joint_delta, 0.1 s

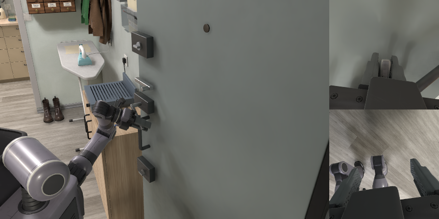R joints 121 55 -100 113 -67 98 -122, 376 -252 837, 0 0 -100, 0 -100 0, 94. L joints 149 83 -78 123 80 -109 -76, 324 439 1084, 84 32 -44, -54 38 -75, 22. Torso joints 124. Camera 676 -626 1752, -22 86 -46, 97 25 1

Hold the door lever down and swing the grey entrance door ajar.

R501499501501501500502500 L513507523549521498492478
